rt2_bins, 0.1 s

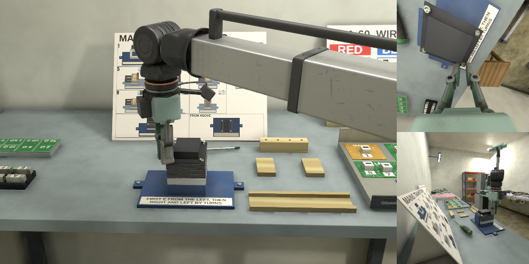R 684 -489 104, 0 0 -100, -42 91 0, 13. Base. Camera 566 285 505, 6 -91 -41, -100 -6 -2

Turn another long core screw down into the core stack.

0 127 129 128 128 128 174 221 128 128 128
